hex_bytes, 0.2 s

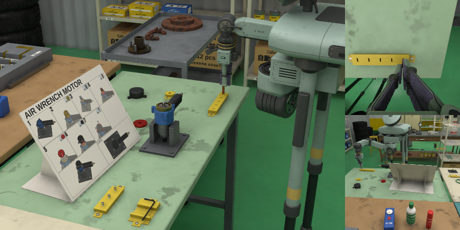R 204 832 1960, 0 100 0, 35 0 94, 2. Base. Camera 905, -1 45 89, 100 1 0

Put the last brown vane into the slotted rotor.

83C6B56DD7FE80586BFFF800800800
